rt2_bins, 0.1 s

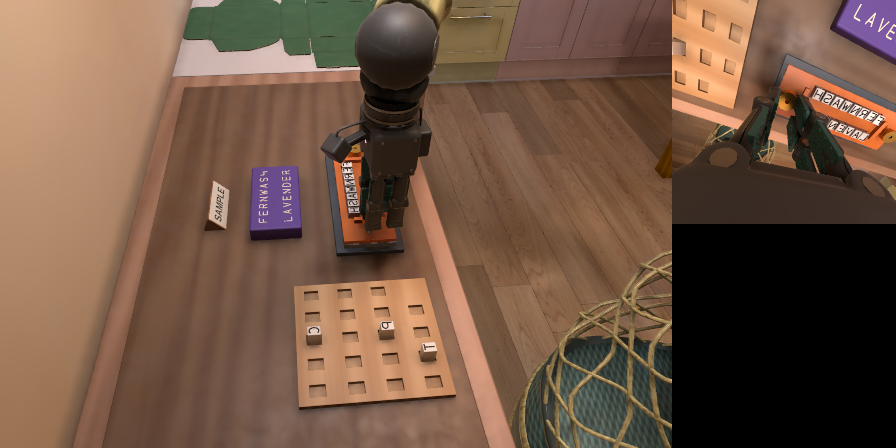R 650 83 76, 0 0 -100, 34 -94 0, 21. Camera 630 606 555, 11 -71 -70, -99 -16 1

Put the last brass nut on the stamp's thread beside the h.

0 128 128 128 128 128 128 222
